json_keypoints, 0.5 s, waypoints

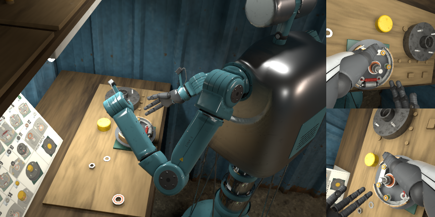R 332 264 202, 4 98 -19, 65 -17 -74, 29, tips 55 104 74, 27 143 97, 4 153 102. L 355 299 218, 20 -95 -22, -30 -28 91, 30, tips 55 -104 74, 27 -143 97, 5 -153 102. Base. Camera -364 869 962, 56 -54 -63, -65 -76 7
{"right": {"points": [327.2, 146.7, 224.4, 315.8, 268.6, 220.0, 347.9, 260.3, 183.4], "thumb": [55.4, 103.8, 73.8], "index": [27.0, 143.3, 96.8], "middle": [4.4, 153.1, 102.1]}, "left": {"points": [331.4, 413.3, 245.1, 347.8, 291.9, 240.8, 362.9, 305.8, 195.4], "thumb": [55.4, -103.5, 74.3], "index": [26.7, -143.1, 96.7], "middle": [4.5, -153.5, 102.0]}, "base": [0.0, 0.0, 0.000]}

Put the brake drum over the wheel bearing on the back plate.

{"right": {"points": [327.3, 145.1, 205.1, 316.1, 267.1, 200.7, 348.3, 258.7, 164.1], "thumb": [55.5, 103.8, 73.8], "index": [26.8, 143.0, 97.1], "middle": [4.4, 153.2, 101.9]}, "left": {"points": [331.6, 414.6, 225.7, 348.0, 293.3, 221.1, 363.1, 307.3, 175.7], "thumb": [55.6, -103.7, 74.5], "index": [26.7, -143.0, 96.9], "middle": [4.5, -153.1, 101.9]}, "base": [-0.1, 0.0, 0.000]}
